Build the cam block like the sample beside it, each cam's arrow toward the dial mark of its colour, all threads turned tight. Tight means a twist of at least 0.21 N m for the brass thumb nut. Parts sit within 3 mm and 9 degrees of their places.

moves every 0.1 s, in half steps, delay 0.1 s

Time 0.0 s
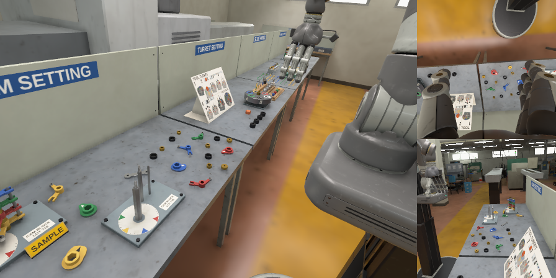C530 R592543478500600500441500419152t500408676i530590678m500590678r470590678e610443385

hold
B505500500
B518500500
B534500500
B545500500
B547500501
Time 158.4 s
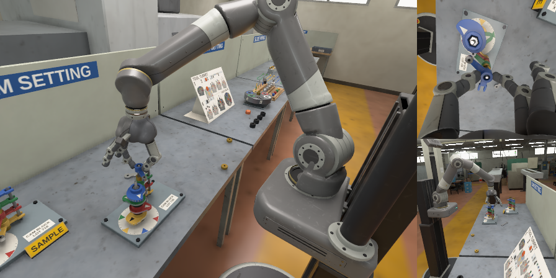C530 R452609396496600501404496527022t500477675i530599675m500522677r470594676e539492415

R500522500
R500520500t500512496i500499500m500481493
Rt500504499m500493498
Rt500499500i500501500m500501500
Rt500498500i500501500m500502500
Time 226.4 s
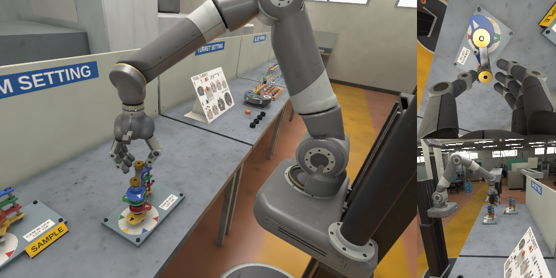C530 R451607396500600500400500491038t500469676i530529678m500530678r470529678e536487397

R501500502499396498500
R499500498500394500500
R499500498500394500500
R502500499500396500500
R501500502500396500500
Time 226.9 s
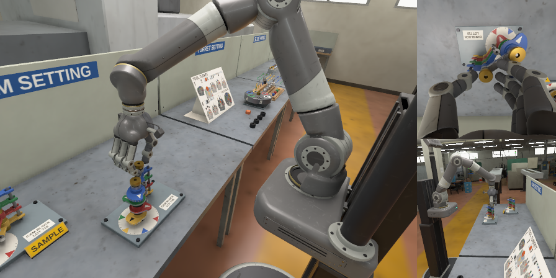C530 R451607396500600500455500411038t500469676i530529678m500530678r470529678e537489405

R501500502502396499500
R500500500500396500500
R500500500500394500500
R501500502500396500500e501516534
R500500500500396500500t500505500i500495500m500496500r500495500
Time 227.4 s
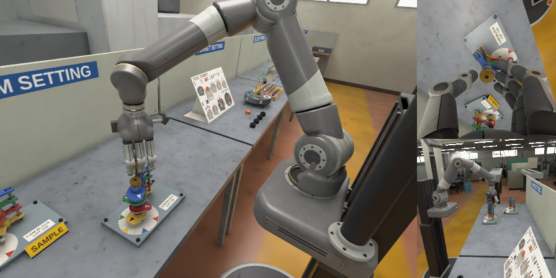C530 R451607396500600500551500414038t500469676i530529678m500530678r470529678e537492412

R500502500500396500500e499528548
R500500500500408500500t500505500i500495500m500496500e498542567
R501500502500448500500t500501500i500501500m500500501r500501500
Rt500504499i500499500m500499500r500499500
Rt500508498i500497499m500496499r500496499
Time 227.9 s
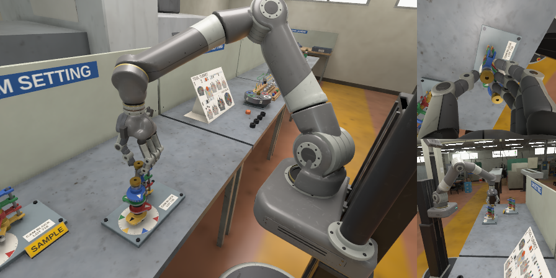C530 R451607397500600500596500471031t500473676i530525678m500527678r470526678e538499425

R499500498t500512496i500493498m500493498r500493498
R500500500500514500500
R502500499500554500500t500509497m500493498e499484476
R502498499500588500500t500507498i500499500r500499500
R502498499500602500500t500506499
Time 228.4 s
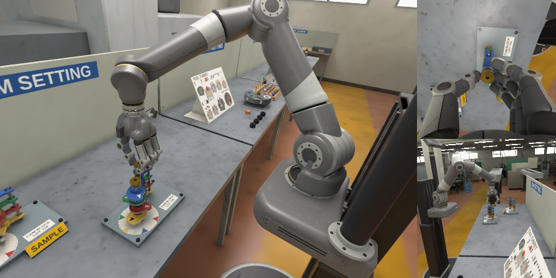C530 R451607396500600500584500446027t500476675i530519676m500526678r470519676e537498422

R502498499500606500500t500505499i500501501m500494499r500501501
R500498497500606500500t500504499m500495499
R500500497500604500500i500502501m500496499r500502501
R499500498500602500500t500503499
R499500498500604500500m500497499
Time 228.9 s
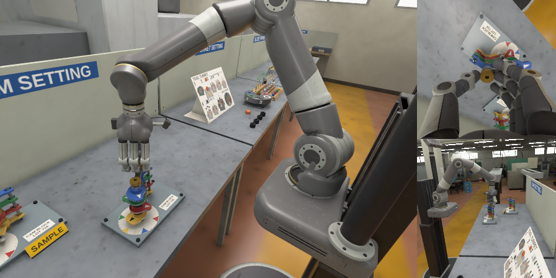C530 R451607397500600500500500400028t500475676i530521677m500526678r470521677e537493414

R499498498501604502500t500502499i500502500r500502500
R499498498501602502500
R500500497500602500500t500503499i500501500r500501500
R499500498498604501500t500505499i500499500r500499500
R499498498498604501500t500508498i500498500m500497500r500498500
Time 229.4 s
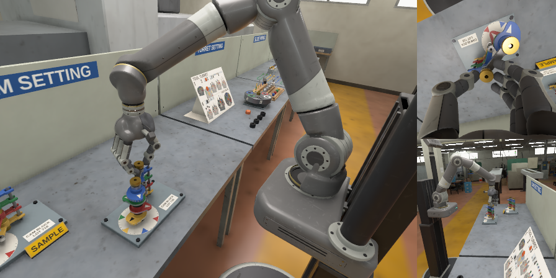C530 R451607397500600500416500445029t500473676i530522677m500525678r470522677e537489405

R499498498500604500500
R499500498500604500500t500507498
R498500497500602500500t500506498
R496500498501602502500t500505498i500501500m500498499r500501500
R496500498501604502500t500504499
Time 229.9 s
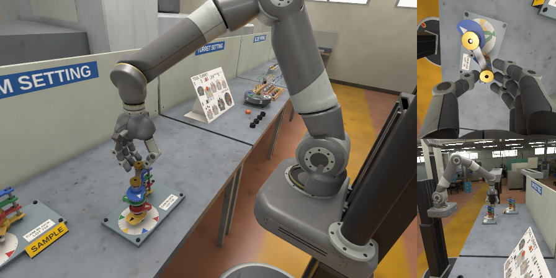C530 R451607396500600500408500540028t500474676i530521677m500525678r470521677e536487398

R497498500500604500500t500504499i500502500m500499499
R496498501500604500500i500501500e497500487
R497500502500604500500t500505499m500498500
R500500503501604502500t500506498i500499500m500497499
R498498501501602502500
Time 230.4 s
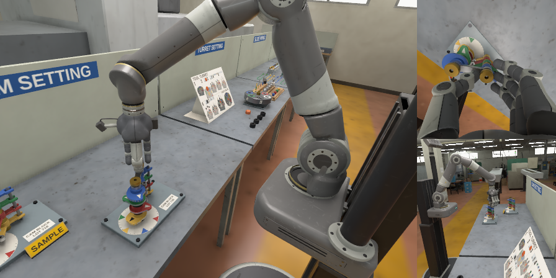C530 R451607396500600500484500599029t500474676i530522677m500526678r470522677e535487393

R500500503500602500500r500499500
R500500503500604500500m500496499
R500498503500604500500t500504499
R501498502500604500500
R501498502500604500500
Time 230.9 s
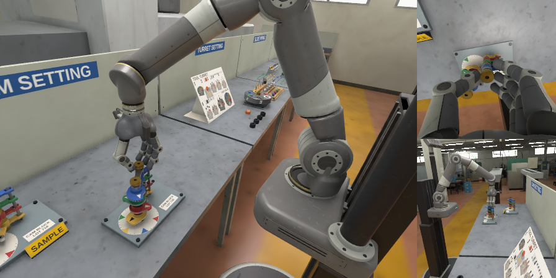C530 R451607396500600500574500567028t500475676i530521677m500526678r470521677e535486387

R501498502500602500500t500502500m500498500
R500500500500602500500t500500499m500501500
R500500500502564499500t500499500i500502500m500502500r500502500
R500500500502480499500t500497500i500504500m500503500r500504500
R501500502500418500500t500496500i500505500m500504500r500505500
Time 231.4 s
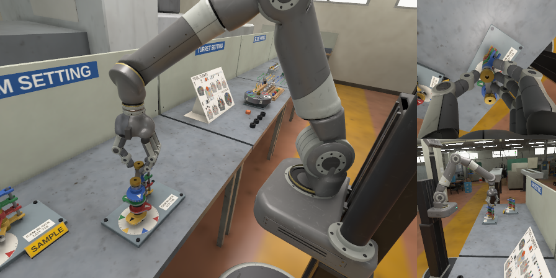C530 R451607396500600500600500500031t500473676i530522677m500528678r470522677e534486381

R501500502500398500500t500496500i500505500r500505500e506498528
R500498500500394500500t500497500i500504501m500500499r500505501
R500500500500396500500t500498500i500503501m500499500
R500500500500396500500m500499500
R500500500500396500500t500499500i500502500
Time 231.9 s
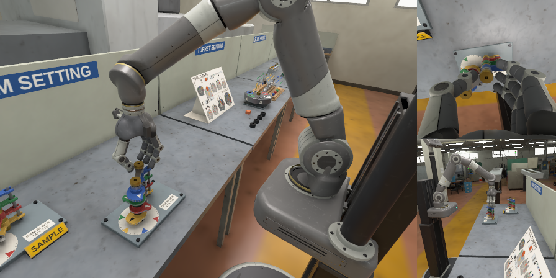C530 R451607396500600501557500582037t500469676i530528678m500530678r470528678e535486387

R500500500500396500500r500501500
R500500500499396498500
R500500500499396498500
R500500500500396500500
R501500502500396500500
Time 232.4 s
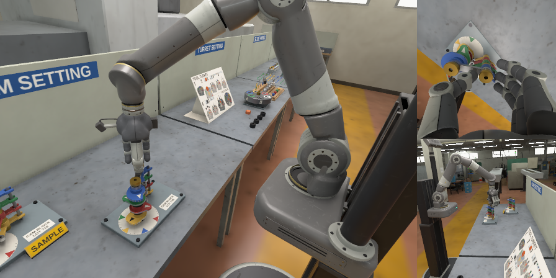C530 R451607396500600500461500592038t500469676i530530678m500530678r470529678e535486392

R500500500500396500500
R500500500500396500500e505506529
R502500499499396498500
R501500502499398498500
R500500500500396500500
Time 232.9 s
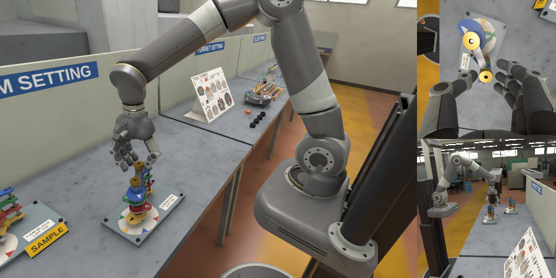C530 R451607396500600500401500517038t500469676i530530678m500530678r470529678e536488399

R500500500500396500500
R500500500500396500500
R500500500500396500500
R502500499500396500500
R502500499500396500500
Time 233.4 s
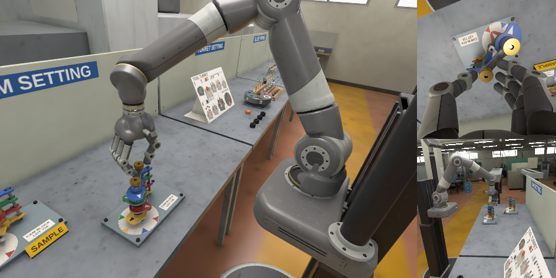C530 R451607396500600500433500426038t500469676i530530678m500530678r470529678e537489405

R500500500500398500500e500514533
R498500501500398500500
R501500502500396500500
R502500499500396500500
R500500500502396499500
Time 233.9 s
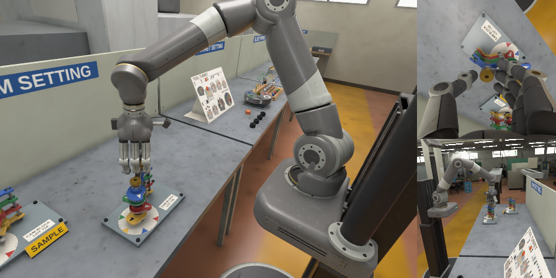C530 R451607396500600500525500403038t500469676i530530678m500530678r470529678e538493414

R500500500502396499500t500503500i500497500m500497500r500497500e498522540
R500502500500394500500t500505500i500495500m500495500r500494500e499546574
R501502502499394498500t500505500i500495500m500495500e497572598
R500500503500426500500t500501500i500499500m500499500r500499500e497562575
R497498500500470500500t500504499i500498499m500498499r500499499
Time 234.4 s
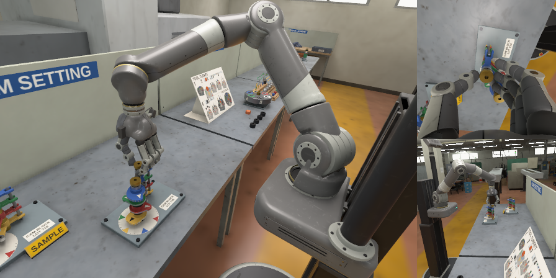C530 R451607397500600500594500467030t500472676i530525678m500526678r470524678e537503430

R499500496500494500500t500508498i500497499m500495499r500497499
R500500497t500511496i500495498m500493498r500495498
R501500502500502500500t500509497i500496499
R502500499500534500500i500497499m500493498r500496499e503472468
R503502498500578500500t500507498i500498500r500498500e503436419
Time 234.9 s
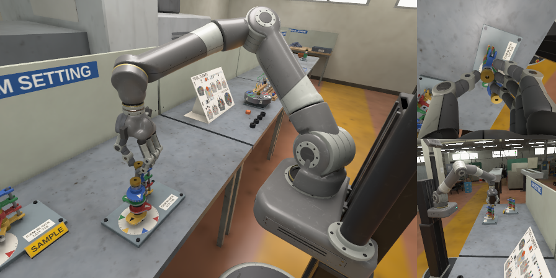C530 R451607396500600500595500470027t500476675i530521676m500526678r470520676e537507434

R502500499500600500500e502430405
R502498499500604500500
R500498500500604500500t500506499i500501501m500494499r500501501
R502500499500604500500
R502500499500604500500t500504499m500495499
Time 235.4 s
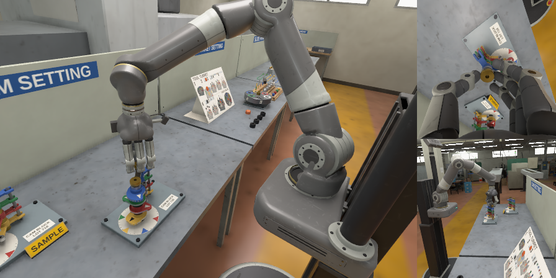C530 R451607397500600500533500406028t500475675i530520677m500526678r470520677e537494416

R500500497500602500500t500503499i500501500m500496499r500501500
R499500498500602500500t500503499i500502500r500502500
R499500498501602502500t500502499m500497499
R499500498501602502500
R500500497498602501500t500504498
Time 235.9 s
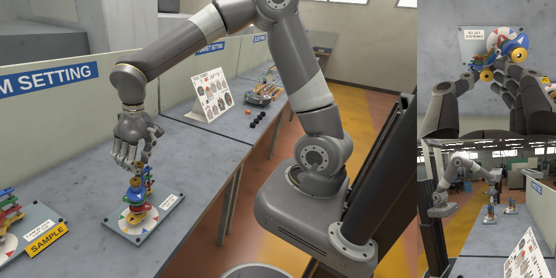C530 R451607396500600501439501420029t500473676i530522677m500525678r470522677e537490408

R499500498498602501500t500506498i500499500m500496499r500499500
R499498498500602500500t500508498i500498500r500498500
R499498498500602500500t500509497m500496499
R499500498500600500500r500498499
R498498497500600500500t500508498e499496483
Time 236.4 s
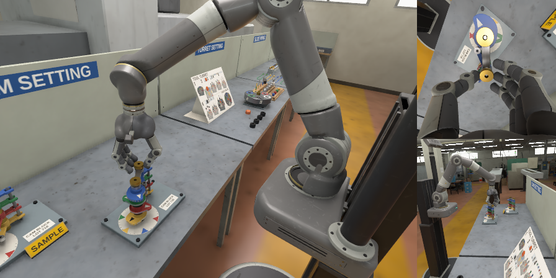C530 R451607397500600500400500506028t500474675i530521677m500525678r470520677e536488400

R496498498501602502500t500507498
R496498498501602502500r500501500
R496498498501602502500t500506499
R496498501498602501500
R497498502498602501500i500501500
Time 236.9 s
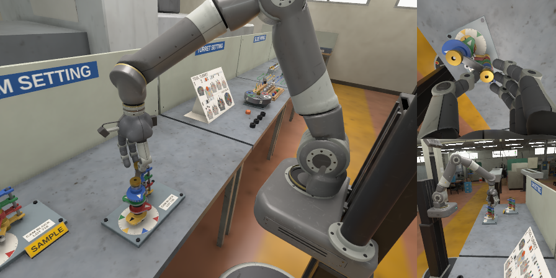C530 R451607396500600500449500586028t500474676i530521677m500525678r470520677e536487394

R497500502500602500500t500505498m500496499
R496500501503602500500m500497499r500501501
R497498502503600500500t500504499i500501500
R497498502500600500500
R498500504500602500500t500504499m500496499
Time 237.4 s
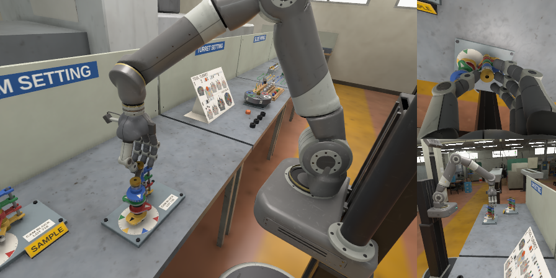C530 R451607396500600500542500591028t500474676i530522677m500526678r470521677e535486388

R500500503501602502500i500499500m500495499e499498486
R500498503501602502500t500503499m500497499
R500498503500602500500t500501500i500499500m500499500
R500500503500588500500t500499500i500502500m500501500r500501500
R501500502500516500500t500497500i500504500m500503500r500503500
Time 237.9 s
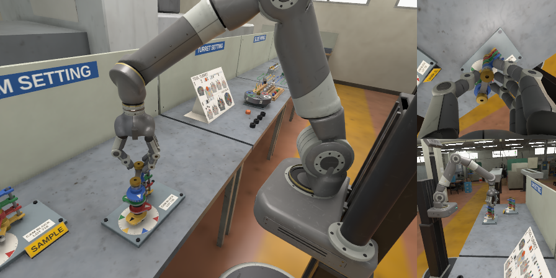C530 R451607396500600500599500517029t500474676i530521677m500527678r470521678e534486383

R502500499500438500500t500496500i500505500m500504500r500504500
R500500500500402500500t500496500i500505500m500504500r500505500
R500500500500396500500t500496500m500501500r500505500
R500500500500396500500i500503501
R501500502500396500500r500503501
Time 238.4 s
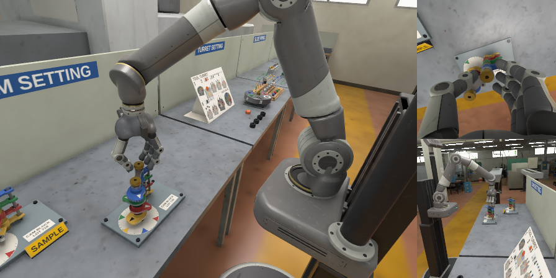C530 R451607396500600500569500572038t500469676i530527677m500531678r470527678e534486386

R501500502500396500500
R500500500500398500500i500501500e505502526
R500500500500398500500r500501500
R500500500500398500500
R500500500500396500500
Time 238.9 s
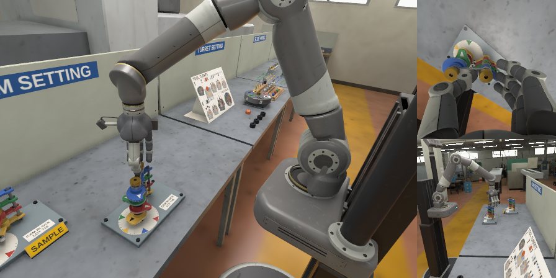C530 R451607396500600500477500597039t500468676i530529678m500530678r470529678e535486392

R500500500500396500500
R500500500500398500500
R500500500500398500500
R500498500500398500500
R501500502500398500500
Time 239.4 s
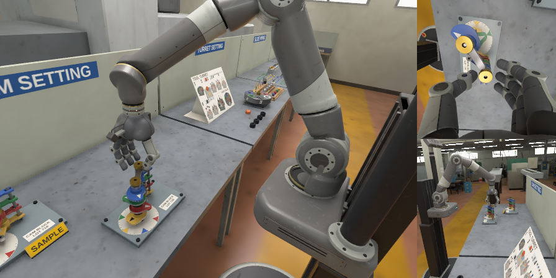C530 R451607396500600500406499534039t500468676i530529678m500530678r470530678e536487397

R500500500499398498500e500508530
R500500500499398498500
R500500500500396500500
R502500499500396500500
R500500500500398500500
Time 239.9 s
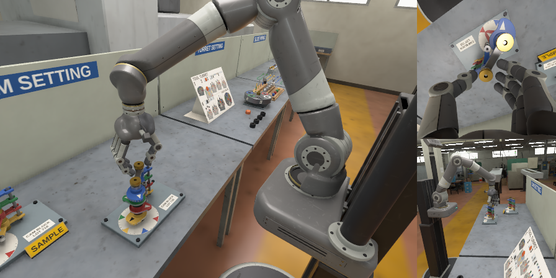C530 R451607396500600500420500440039t500468676i530529678m500530678r470530678e537489404

R500500500500398500500
R500500500500398500500e503512530
R500500500500398500500
R501500502500398500500
R500500500500398500500
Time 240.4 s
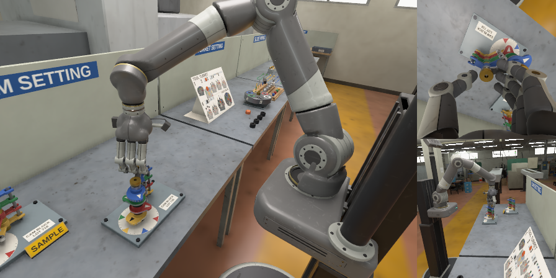C530 R451607396500600500505500400039t500468676i530529678m500530678r470530678e537492412

R500500500500396500500
R500500500500396500500e500518533
R500502500500396500500t500505500i500495500m500494500r500494500e499536558
R502502499500396500500e498564590
R501500502500412500500t500505500i500495500m500494500r500494500e498570590
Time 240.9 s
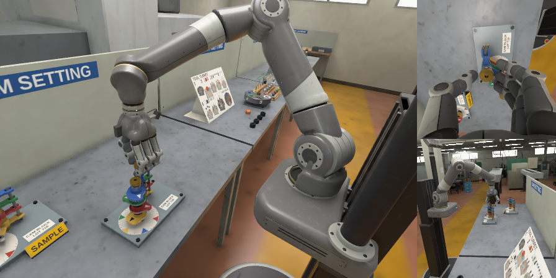C530 R451607396500600500587500450034t500470676i530527678m500528678r470527678e537498422

R500498503500452500500t500502499i500499499m500498499r500499499
Rt500505498i500498499m500496498r500498499
Rt500509497i500496499m500494498r500496499
Rt500510497i500495499m500493498r500495499
R500500500500516500500t500510497
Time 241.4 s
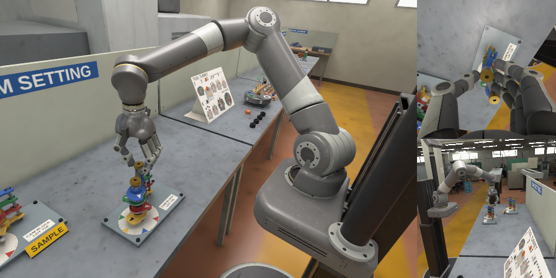C530 R451607396500600500598500480028t500475675i530522677m500526678r470522677e537507434

R502500499500554500500i500497499m500492498r500497499e502472470
R502500499500586500500t500508498e504442429
R502500499500600500500t500506498i500500501m500493498e502434408
R502498499500604500500t500505499i500501501m500494499r500501501
R500498497500604500500
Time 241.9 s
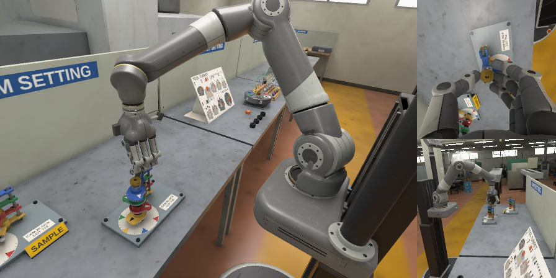C530 R451607396500600500565500424027t500475675i530520677m500526678r470519676e537497421

R500500500500604500500t500504499i500501500
R499500498501604502500r500501500
R499500498501604502500t500503499i500502500m500495499r500501500
R499500498500602500500t500502499m500496499r500502500
R499500498500602500500
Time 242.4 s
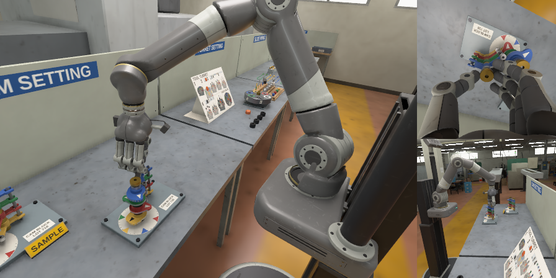C530 R451607396500600500471500404028t500474675i530521677m500525678r470520677e537492411

R499500498500604500500t500504499r500501500
R502500499500604500500t500506499i500499500m500496499r500499500
R502500499498602501500t500508498m500495499
R499500498498602501500
R499500498500604500500t500506498m500496499
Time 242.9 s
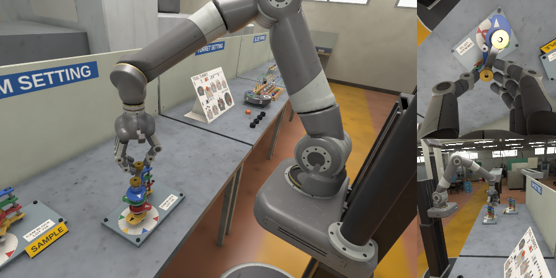C530 R451607397500600500404500471028t500474676i530521677m500525678r470521677e537489403

R498500497500604500500
R498498497500602500500t500505499
R497500500500602500500t500505499i500501500m500497499r500501500
R497500500501604502500e498496484
R496498498501602502500t500505499
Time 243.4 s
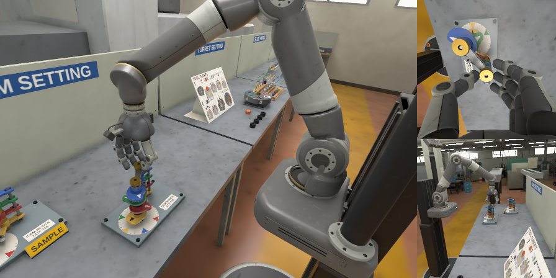C530 R451607396500600500424500565028t500473676i530521677m500524678r470521677e536487396

R497500500500602500500
R497500500500602500500
R498500501500604500500
R498500501500604500500t500504499
R500500503500602500500
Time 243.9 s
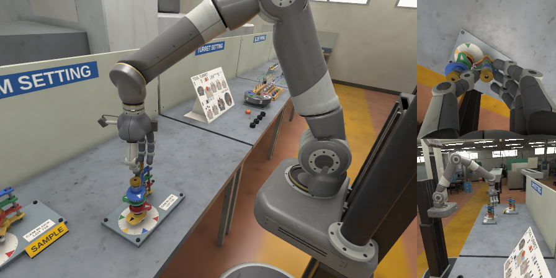C530 R451607396500600500512500599028t500474676i530522677m500525678r470521677e535486391

R501500502500602500500t500503499
R501500502500604500500
R500500500502604499500
R500500500502602499500t500501499m500498499
R500500500500602500500t500499500m500501500
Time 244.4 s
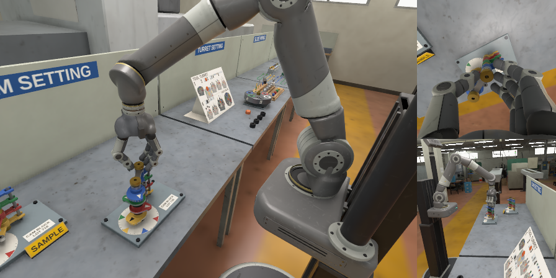C530 R451607396500600500590500544028t500474676i530522677m500526678r470521677e534486385

R500500500500562500500t500498500i500502500m500501500r500502500
R500500500500480500500t500497500i500504500m500503500r500504500e503500510
R500500500500418500500t500496500i500505500m500504500r500505500
R501498502500396500500t500496500i500504500m500504500r500504500
R500498500500394500500i500503500m500501500r500504500
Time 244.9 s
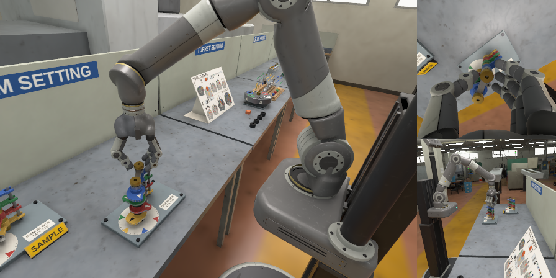C530 R451607396500600500588500547036t500470676i530526677m500529679r470525677e534486384

R500500500500394500500i500503500
R501502502500394500500i500502501r500503501
R501500502500396500500
R500500500500396500500
R499500498500394500500
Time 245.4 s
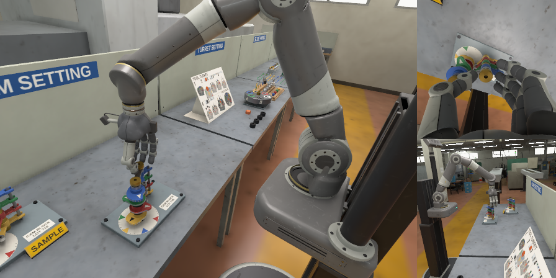C530 R451607396500600500507500600038t500468676i530529678m500530679r470529678e535486389

R500500500500394500500e504504528
R500500500499396498500
R501500502499396498500
R500500500500396500500
R502500499500394500500
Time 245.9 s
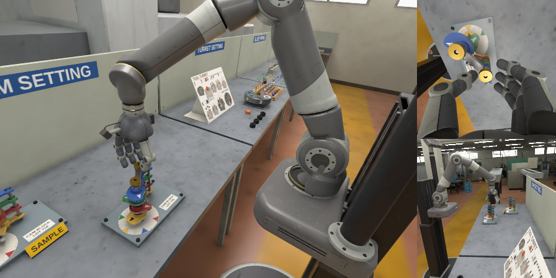C530 R451607396500600500419500559038t500468676i530529678m500530679r470530678e536487396

R500500500500394500500
R500500500500396500500
R500500500499396498500
R500500500499396498500e502510532
R500500500500396500500
